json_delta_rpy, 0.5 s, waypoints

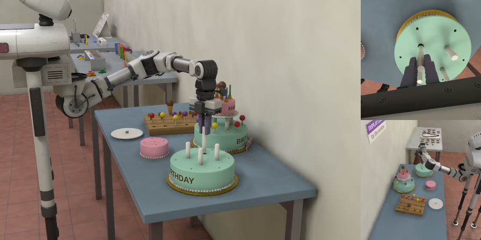R 684 -301 173, 0 0 -100, 56 -83 0, 15. Base. Camera 147 -1759 709, 28 91 -30, 96 -29 0

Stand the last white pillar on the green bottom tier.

{"arm": {"position": {"x": 0.3, "y": 0.2, "z": -19.4}, "grip": 0.08}, "base": {"forward": -0.1, "left": 0.0, "turn_left": 0.0}}
